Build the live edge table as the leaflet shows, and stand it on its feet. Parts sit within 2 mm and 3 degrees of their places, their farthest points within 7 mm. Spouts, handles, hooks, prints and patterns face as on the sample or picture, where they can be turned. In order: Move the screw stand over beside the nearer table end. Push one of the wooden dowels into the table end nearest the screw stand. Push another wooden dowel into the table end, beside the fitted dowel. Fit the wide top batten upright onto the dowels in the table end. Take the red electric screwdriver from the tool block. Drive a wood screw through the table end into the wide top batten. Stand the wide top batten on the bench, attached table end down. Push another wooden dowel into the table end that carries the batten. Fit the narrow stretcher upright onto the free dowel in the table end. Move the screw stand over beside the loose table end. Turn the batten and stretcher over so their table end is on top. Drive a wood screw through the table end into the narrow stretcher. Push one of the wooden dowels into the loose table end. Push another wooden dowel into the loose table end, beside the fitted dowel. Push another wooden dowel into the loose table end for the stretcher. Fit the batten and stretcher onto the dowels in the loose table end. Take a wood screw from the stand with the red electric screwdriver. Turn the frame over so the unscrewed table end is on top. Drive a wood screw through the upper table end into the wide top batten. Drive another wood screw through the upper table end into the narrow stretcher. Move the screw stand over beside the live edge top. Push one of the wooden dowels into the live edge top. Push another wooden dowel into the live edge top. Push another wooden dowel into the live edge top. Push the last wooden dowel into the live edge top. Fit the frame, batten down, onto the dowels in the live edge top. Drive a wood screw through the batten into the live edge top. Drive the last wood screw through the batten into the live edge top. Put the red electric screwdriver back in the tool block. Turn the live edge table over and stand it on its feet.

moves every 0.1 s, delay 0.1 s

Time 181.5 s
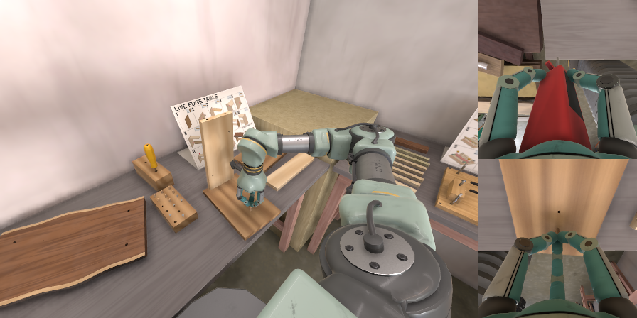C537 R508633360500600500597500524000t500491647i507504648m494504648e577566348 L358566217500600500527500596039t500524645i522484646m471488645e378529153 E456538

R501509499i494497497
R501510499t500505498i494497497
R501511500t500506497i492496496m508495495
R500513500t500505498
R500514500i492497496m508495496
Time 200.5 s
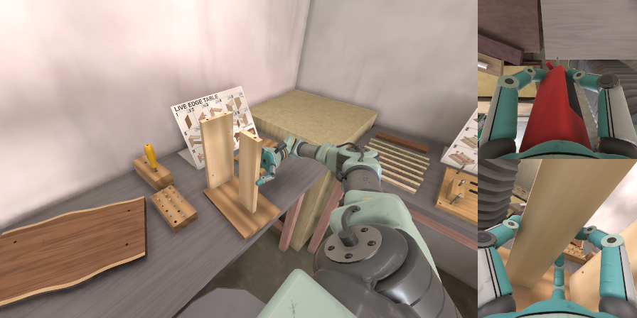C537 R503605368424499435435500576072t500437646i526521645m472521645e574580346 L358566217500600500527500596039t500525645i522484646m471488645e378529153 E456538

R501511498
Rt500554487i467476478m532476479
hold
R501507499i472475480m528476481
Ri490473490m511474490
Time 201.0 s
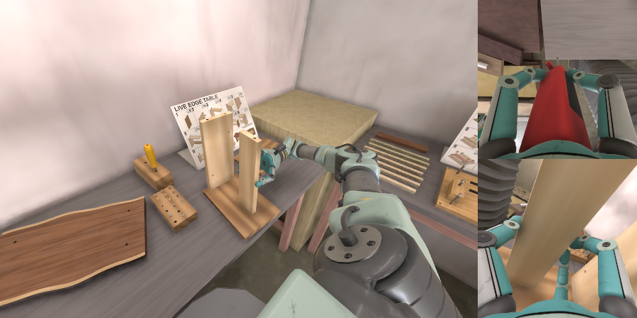C537 R503606368424499435435501576057t500439646i508522638m491523639e574581346 L358566217500600500527500596039t500525645i522484646m471488645e378529153 E456538

Rt500549489i498473495m501474496
R501504500t500545491i504475497m496476498
R501502500t500542493i507476498m493477499
R501501500t500540494i508477499m491478500
R501499500t500539495i510477500m489479500
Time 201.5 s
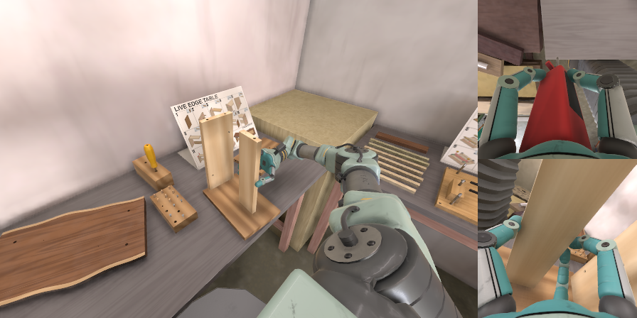C537 R503606368424499435435501576059t500438646i511522641m487522641e574581346 L358566217500600500527500596039t500525645i522484646m471488645e378529153 E456538

Rt500538495i511478500m489479500
Rt500537496i510478499m490479499
R501500499 Lt499468480i460523470m545524466
Rt500536496m494480498
Ri506478497m494480498
Rt500527499i503485499m497487499
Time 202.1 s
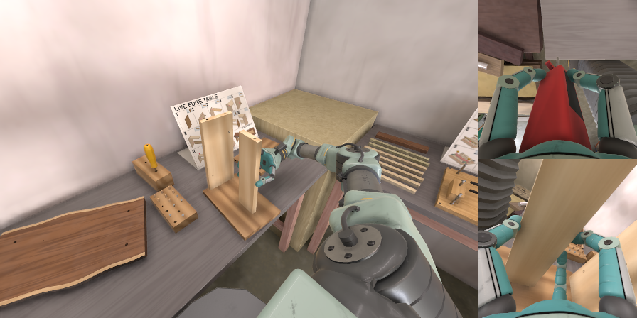C537 R503606368424500436436499576067t500436646i519523644m479522644e575580346 L358566217500600500527500596039t500525645i522485646m472488645e378529153 E456538

Rt500509501i500496500m500496500
Rt500499500i500501500m500501500
Rt500498500i501501500m499501500
Rt500497500i503501500m497501500
Rt500497500i504501500m496501500
Rt500492500i523509502m477509502
R501499498t500485500i535511503m467511503
Rt500490501i535511502m467511502
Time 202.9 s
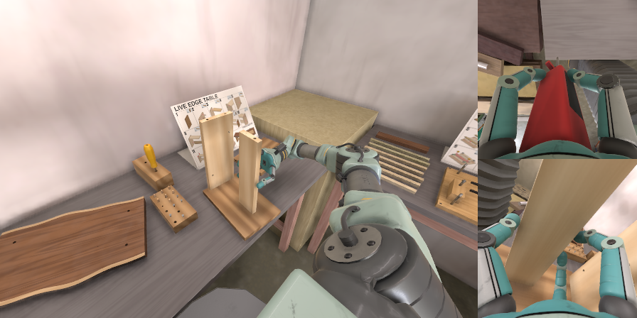C537 R503606368424500435435499576088t500429646i531528646m467527646e575580345 L358566217500600500527500596039t500525645i522485646m472488645e378529152 E456538

Rt500494500i523506500m479506500
Rt500501500
Rt500504500
Rt500507501m498500500
Rt500508501i501500500
hold
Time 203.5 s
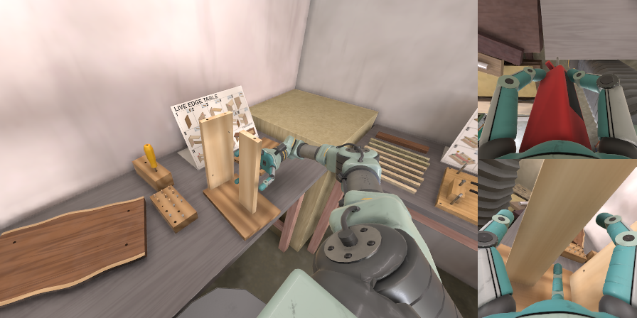C537 R503606368424500435435499576127t500427647i560536647m439536647e575580345 L358566217500600500527500596039t500525645i522485646m472488645e378529152 E456538

Rt500503500
hold
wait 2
Re496495504
hold
Re495489507
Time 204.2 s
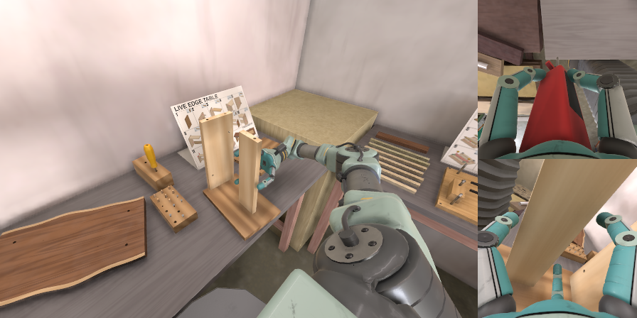C537 R503606368424500435435499576125t500430647i561536647m439536647e574579346 L358566217500600500527500596039t500525645i522485646m472488645e378529153 E456538

hold
Re495489506
Re494489506
hold
Re494491505
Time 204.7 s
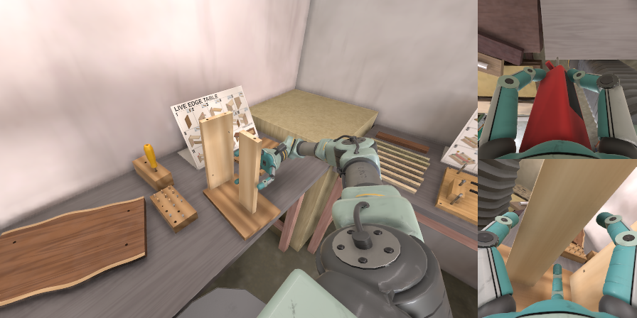C537 R503606368424500435435499576125t500430647i561536647m439536647e573574348 L358566217500600500527500596039t500525645i522485646m472488645e378529152 E456538

Re493491506
R500498499
Re492492506
Re491491506
Re490490507
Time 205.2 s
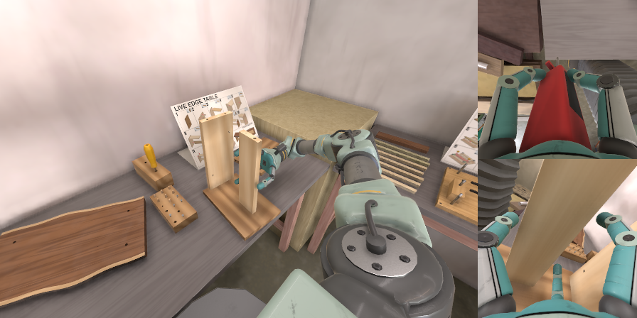C537 R503606368424500435435499576125t500430647i561536647m439536647e571569350 L358566217500600500527500596039t500525645i522485646m472488645e378529152 E456538

hold
hold
hold
R502498499t500501500i499499500m501499500
R503498501t500504500i496497500m504498500
R505498503
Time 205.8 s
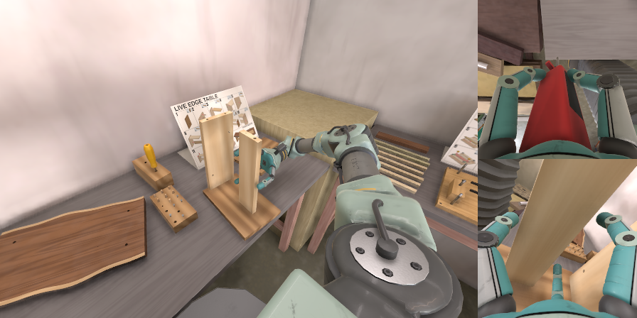C537 R503606368424500435435499576124t500430647i561535647m439535647e570568351 L358566217500600500527500596039t500525645i522485646m472488645e378529152 E456538

R508497505t500503500i496497500m504498500
R512492508503499500500t500502500i496498500m504497500
R516484512506499500500t500502500i496498500m504497500
R520470515510498501500t500502500i496498500m504497500
R522457515514498501500t500503500i496497500m504498500e506477501
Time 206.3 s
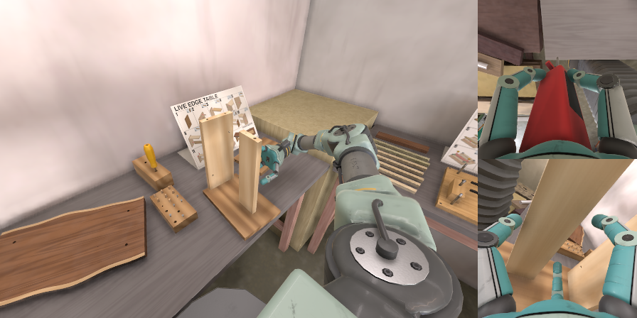C537 R508603372424503435435495576111t500435647i554532647m445531647e570566351 L358566217500600500527500596039t500525645i522485646m472488645e378529152 E456538

R521444514519497502500t500503500i496497500m504498500
R519436512523496502500t500504500i496497500m504498500
R517431511524496502500t500504500i495498500m504498500
R516431510525496502500t500504500i495498500m504498500
R516436509525495502500t500504500i495498500m504497500
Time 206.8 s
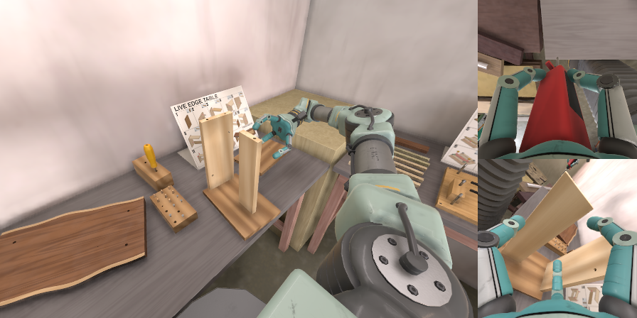C537 R517577379427523435431470566099t500440647i548528647m451528647e576552349 L358566217500600500527500596039t500525645i522485646m472488645e378529152 E456538

R515443508526493502500t500504500i496497500m504497500
R513455506528491501500t500504500i496497500m504497500
R511467505529489501500t500504500i496497500m504498500
R509481502531486500500t500503500i496498500m504498500e492466498
R508490500533483500500t500503500i496498500m504498500
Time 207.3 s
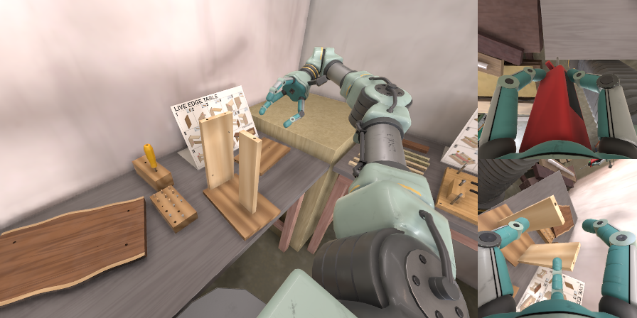C537 R523556383435548442426445538086t500446647i542524647m456525647e573538348 L358566217500600500527500596039t500525645i522485646m472488645e378529152 E456538

R506495496534480499500t500504500i496498500m504498500
R503497493533479498500t500505500i496498500m504498500
R499497490531478497500t500505500i496498500m504498500
R495497487530476496500t500505500i496498500m504498500
R491497484529474495500t500505500i496497500m504497500 Lt499468480i460522470m544525466
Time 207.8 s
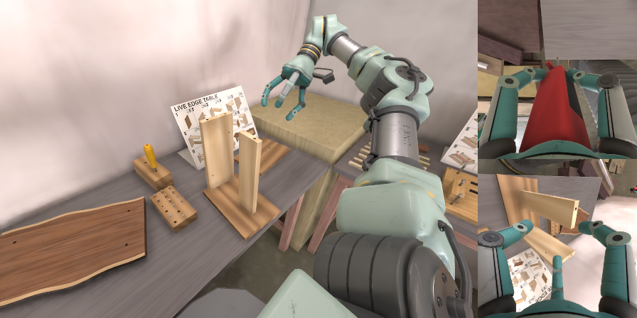C537 R525555381455579458422443475073t500453647i537521647m462522647e578532345 L358566217500600500527500596039t500525645i522485646m472488645e378529152 E456538

R487497481527473494500t500505500i496497500m504497500
R484498477525472493500t500505500i496497500m504497500
R481498473524471492500t500505500i495498500m505498500
R477498469522470490500t500505500i495498500m505498500
R474498467520470489500t500505500i495498500m505498500
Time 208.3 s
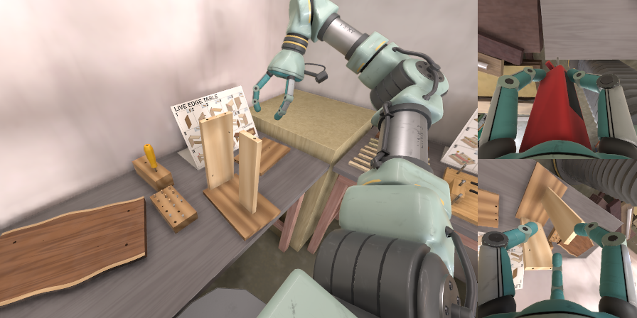C537 R519555373478595478438469428060t500460647i531518647m468519647e579529343 L358566217500600500527500596039t500525645i522484646m471488645e378529153 E456538

R475500468517472489500t500506500i496497500m505497500
R478504471515476490500t500506500i496497500m504497500
R484507478511482492500t500506500i496497500m504497500
R489509485508487495500t500506500i496498500m505497500
R495508492t500506500i496498500
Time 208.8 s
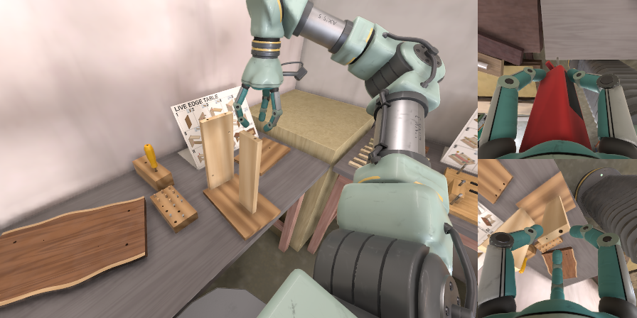C537 R508558360500600500470499405043t500469647i525514647m475514647e573523344 L358566217500600500527500596039t500525645i522484646m471488645e378529153 E456538

R499507496t500506500i496498500m505498500
R501504499t500506500i496498500m505497500
R502502500500500500500t500506500i496498500m505497500
Rt500505500i496497500m505497500
Rt500505500i496497500m505497500
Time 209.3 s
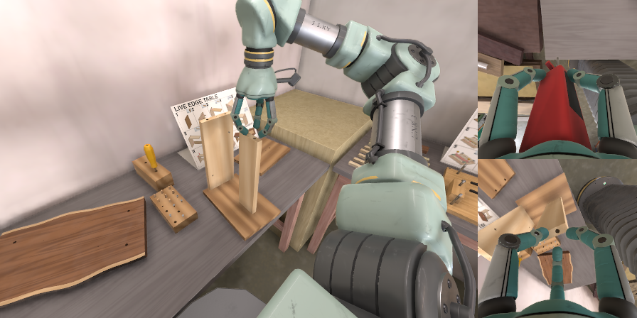C537 R508560360500600501472501404027t500478647i519511647m482511647e573524344 L358566217500600500527500596039t500525645i522484646m471488645e378529153 E456538

R501498499t500505500i496497500m505497500
Rt500505500i495498500m505497500
Rt500505500i495498500m505497500
Rt500505500i495498500m505497500
Rt500505500i495497500m505497500
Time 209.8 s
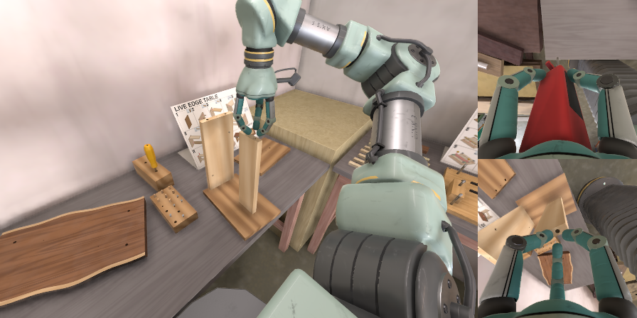C537 R508560360500600501472501404014t500485647i513508647m488507647e573524345 L358566217500600500527500596039t500525645i522484646m471488645e378529153 E456538

Rt500505500i495497500m505497500
Rt500505500i495497500m505497500
Rt500506500i495497500m505497500
Rt500506500i495497500
Rt500509495i489493493m512493492
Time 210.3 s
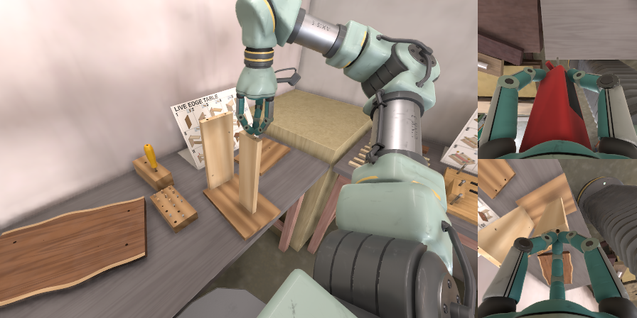C537 R508560360500600501472501404000t500492648i507504648m493504648e573524345 L358566217500600500527500596039t500525645i522484646m471488645e378529153 E456538

Rt500507496i492495495m509495494
Rt500505498i494496497m506496497
Rt500506498i493496497m507496497
R502499499i493496497
R502500500t500505497i494496496m507496496
Rt500504498i495497497m506497497
hold
Rt500505497i494496496m506496496
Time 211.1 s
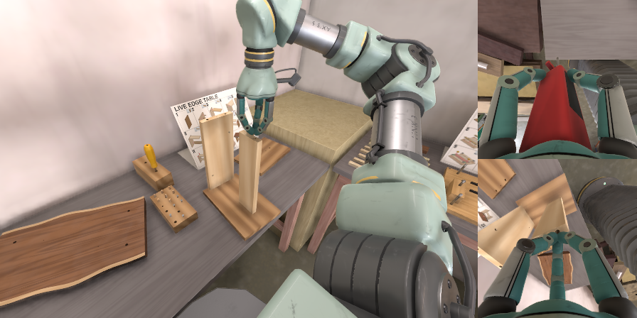C537 R508560360500600501472501404000t500493647i507504647m494504648e573524345 L358566217500600500527500596039t500525645i522484646m471488645e378529153 E456538

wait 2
R502501499
R502504499
R502508499
R501510499t500504498m506497497
R501511499
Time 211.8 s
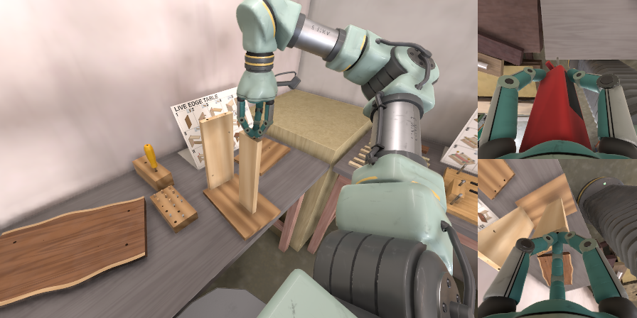C537 R508563360500600501472501404000t500493647i507504647m494504648e573526345 L358566217500600500527500596039t500525645i522484646m471488645e378529153 E456538

R501512499
R502513499499500500500
R503517500t500518489i478488484m521489484
R503520501t500530478i465480467m535481466
R503522502t500536470i459477454m540477453
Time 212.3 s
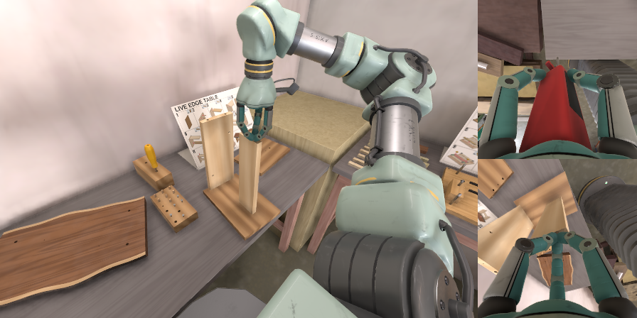C537 R508566360499600501472501404000t500494646i506503646m495503646e574528346 L358566217500600501527500596039t500525645i522484646m471488645e378529154 E456538

R503521502t500535472i460477455m540477455
R504521501i460477456
R504520501
R504518502
R504514502
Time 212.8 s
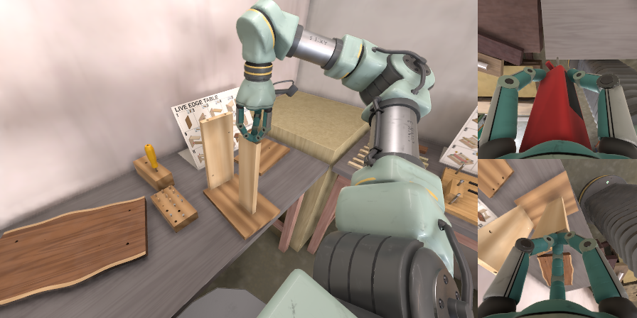C537 R507566361499600501472501404000t500495645i505503645m496503645e574528347 L358566218500600500527500596039t500525645i522484646m471488645e378529155 E456538

R504511501
R504510501
hold
hold
R503501500
R501494499500500500500
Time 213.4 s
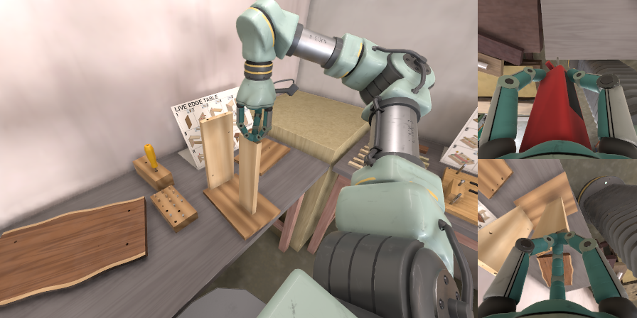C537 R508566360499600501472501404000t500495645i505503646m496503645e574528346 L358566217500600500527500596039t500525645i522484646m471488645e378529154 E456538

R498489499
R493487496501500502500
R483492492503500503500
R471500489505500505500e483493505
R457511486507499506500i460477455e475497510
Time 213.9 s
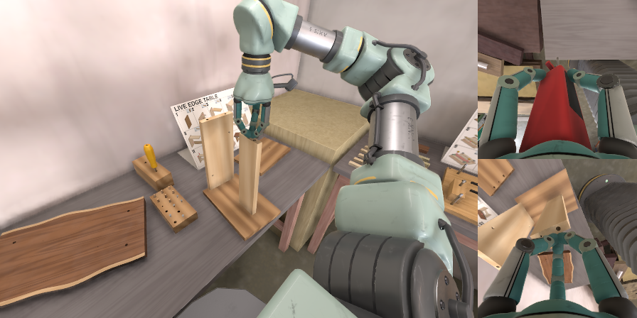C537 R501563358496600504472503404000t500495645i505503646m496504646e570525346 L358566217500600500527500596039t500525645i522484646m471488645e378529153 E456538

R447519484508499508500e468501513
R446522483508500509500e466504514
R452521484507500508500t500529478i464480464m535479464
R465515487506500507500t500524483i469483472m530482472
R477510491504500505500t500518488i476487481m524486481
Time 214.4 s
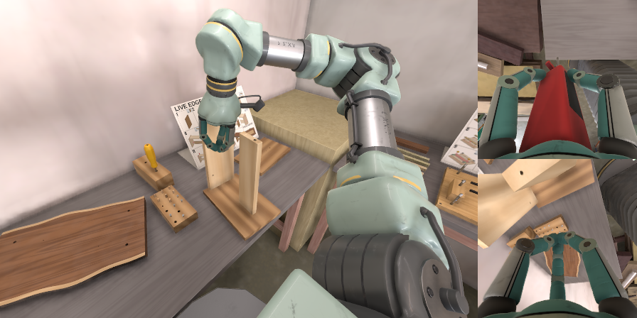C537 R480571352486598515472510405000t500495645i505503646m496504646e556526351 L358566217500600500527500596039t500525645i522484646m471488645e378529153 E456538

R489504495t500512492i484491488m516490488
Rt500505497i492495495m508495495
Rt500501499i497498498m503498498
Ri497498498m503498498
hold
Rt500503498
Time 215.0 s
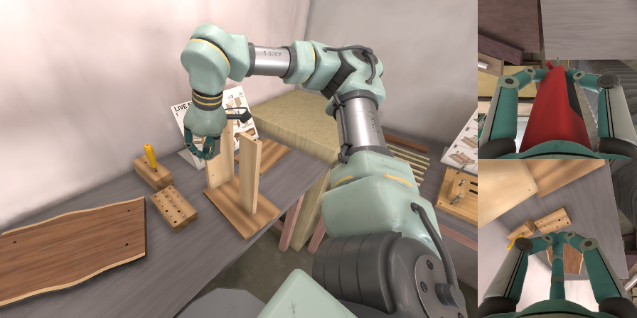C537 R475573350483597517472512405000t500492646i507503647m494504647e554526352 L358566217500600500527500596039t500525645i522484646m471488645e378529153 E456538

R501494500e498495500 L501493499e500494502
R501487500e498488500 L502485499e500486502
R501477500e498479500 L502476500e500478503
R502471499e498475500 L502469500e499473504
R502470499e498474500 L501469499e499472503
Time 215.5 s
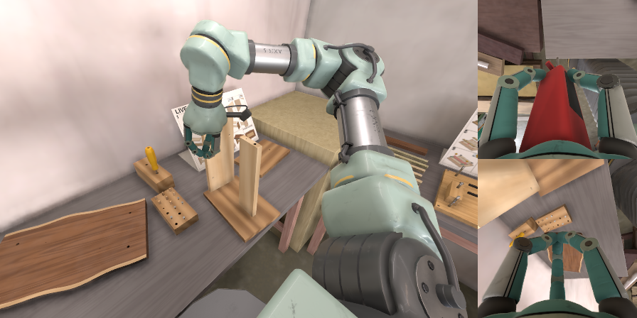C537 R475571350483597517472512405000t500492646i507503646m494504647e554525352 L358564217500600500527500596039t500525645i522484646m471488645e378528153 E456538

R502473500e498475501 L501471499e499473503
R502475500e498475501 L501474499e499474502
R501475500e498475501 L502473500e499473502
R501475499e498475501 L502473500e499474502
R502479499e498477501 L502477499e499476502
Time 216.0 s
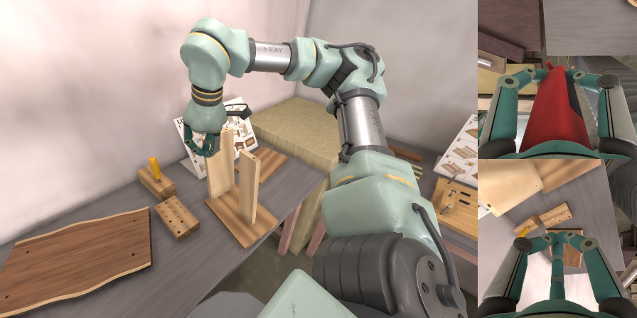C537 R475571350483597517472512405000t500492646i507503646m494504647e554525352 L358564217500600500527500596039t500525645i522484646m471488645e378528153 E456538

R502486499e499483502 L502485499e499483501
hold
hold
hold
L501497500
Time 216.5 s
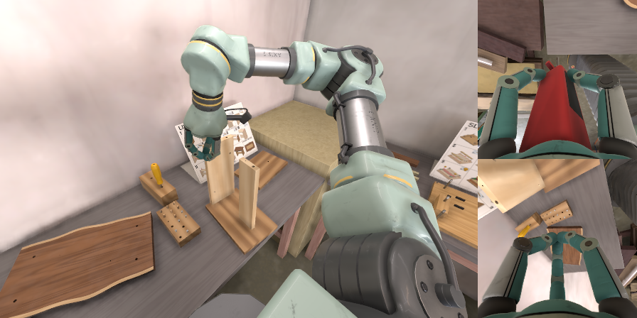C537 R475574350483597517472512405000t500492646i507503646m494504647e554526352 L358566217500600500527500596039t500525645i522484646m471488645e378529152 E456538

hold
hold
B500504500
B500515500
B500529500
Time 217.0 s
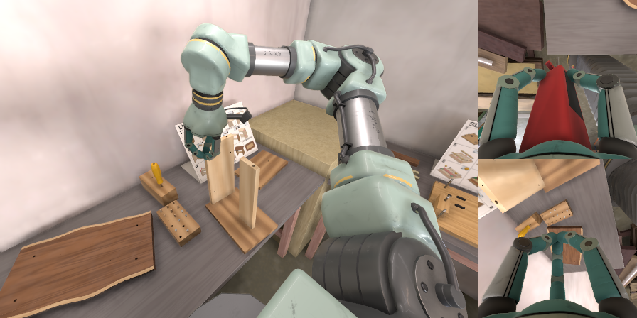C538 R475573350483597517472511405000t500492646i507503646m494504647e552526350 L358565217499600500527500596039t500525645i522484646m471488645e377529151 E456538

Rt500504499 B500539500
B500540501
B500533501
Rt500504498 B500518500
hold
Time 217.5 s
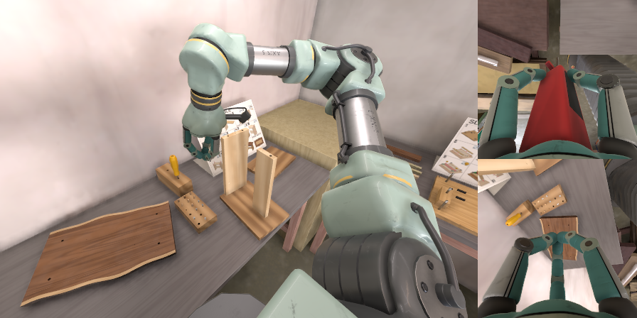C537 R477572351484597518472513405000t500492646i507503647m494504647e559526356 L359568218501600501527498596039t500525645i522484646m471488645e383529157 E456538

hold
hold
hold
R493496492
hold
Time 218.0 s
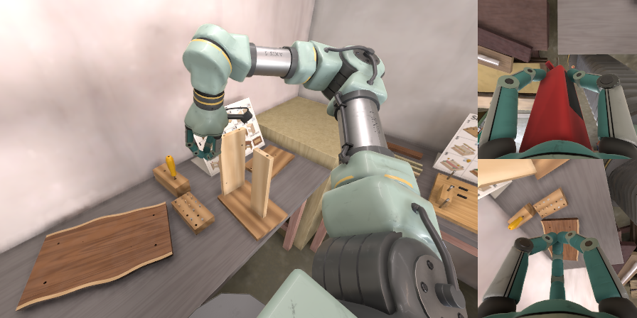C538 R475573350483597516471511405000t500492646i507503647m494504647e552526350 L358565216499600500527500596039t500525645i522484646m471488645e376529150 E456538

hold
hold
hold
Lt499468480i461523470m545524466
hold
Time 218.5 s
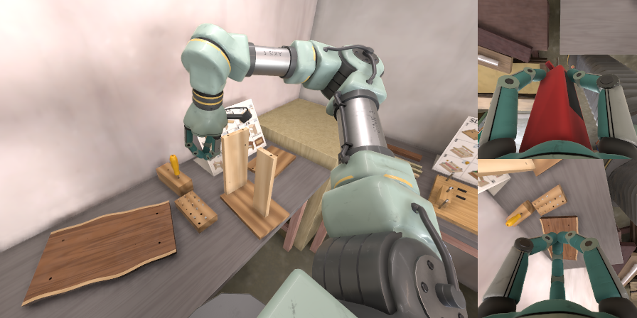C537 R476573351483597517472512405000t500492646i507503647m494504647e555526352 L358566217500600500527500596039t500525645i522484646m471488645e378529153 E456538

R501500499500499500500t500501499i498499499m502498499 L501498499
R498501498501495499500t500480505i516509505m483509505
R498505499502490498500t500449505i544525505m455526505
R498510501502482497500t500437500i556533500m443533500
R498516504502475496500t500451495i545526495m454526495
